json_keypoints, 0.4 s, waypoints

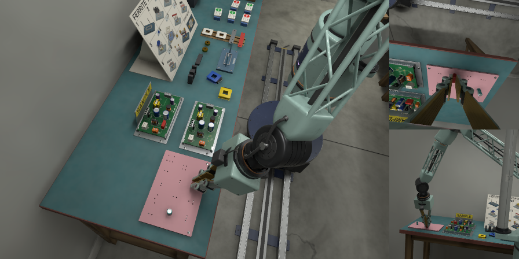R 431 756 44, 42 1 -91, -2 100 0, 10. Base. Camera 418 1045 772, 9 -54 -84, -96 -28 7
{"arm": {"points": [380.3, 754.9, 152.8, 431.2, 741.1, 43.9, 430.6, 770.8, 44.0]}, "base": [0.0, 0.0, 0.000]}

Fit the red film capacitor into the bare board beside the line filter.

{"arm": {"points": [386.6, 725.0, 185.1, 433.6, 723.4, 74.2, 429.2, 743.0, 73.9]}, "base": [-0.1, -0.1, 0.000]}
